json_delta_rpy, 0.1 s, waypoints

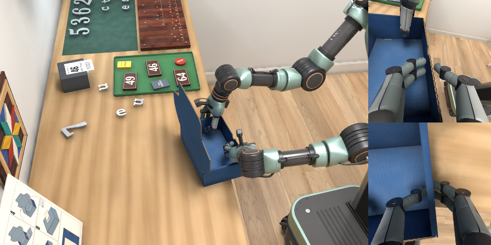R 644 -206 854, 26 -6 -96, 2 -100 7, 4, tips 0 -12 143, 12 9 144, -12 10 144. L 578 -64 877, -14 -81 -57, -99 10 11, 15, tips 0 17 146, 12 -15 146, -12 -15 147. Base. Camera 1008 861 1957, -18 -70 -69, -97 25 0

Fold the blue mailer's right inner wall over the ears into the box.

{"right": {"position": {"x": 0.0, "y": -0.7, "z": 0.1}, "rotation": {"roll": -1.2, "pitch": -0.1, "yaw": -0.1}, "grip": 0.00, "thumb": {"thumb_x": 0.0, "thumb_y": 15.2, "thumb_z": -7.6}, "index": {"index_x": 0.0, "index_y": -9.3, "index_z": -3.8}, "middle": {"middle_x": 0.0, "middle_y": -12.1, "middle_z": -4.4}}, "left": {"position": {"x": 0.4, "y": -0.2, "z": 0.1}, "grip": 0.22, "thumb": {"thumb_x": 0.0, "thumb_y": 5.7, "thumb_z": -0.1}, "index": {"index_x": 0.0, "index_y": -7.0, "index_z": 0.0}, "middle": {"middle_x": 0.0, "middle_y": -6.9, "middle_z": 0.0}}, "base": {"forward": 0.3, "left": -0.5, "turn_left": 0.0}}
